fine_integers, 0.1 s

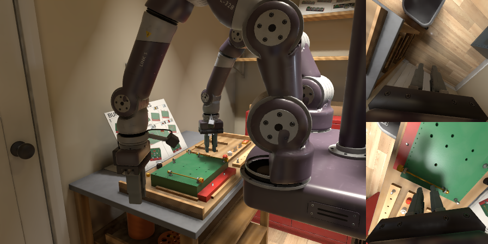R 438 -266 108, 1 1 -100, 77 64 1, 20. L 347 275 180, 0 0 -100, -40 92 0, 20. Base. Camera -58 684 494, 54 -81 -24, -84 -55 -3
43776,-26617,10810,13382,28395,149,1982,34737,27487,17960,6464,-30701,-57,2047,0,0,0

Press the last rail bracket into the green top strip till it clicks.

39951,-30741,9824,17459,26132,8,1982,34726,27472,17970,6464,-30705,-78,2047,-9,-12,0
